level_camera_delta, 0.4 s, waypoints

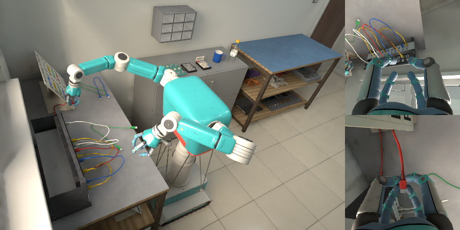R -458 1007 1160, -17 98 -9, 91 12 -40, 16, tips 0 -13 122, 16 0 122, 0 16 122, -13 0 122. L -29 839 709, -57 82 -5, 65 42 -63, 36, tips 0 24 123, 25 0 123, 0 -25 123, -25 0 123. Base. Camera 1164, 10 66 75, 99 -14 0

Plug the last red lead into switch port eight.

R501499481500497500485t501521486i464504469m503466473r533504472 L502500499500499500499t500500500i500500500m500501500r501500500 B500501485
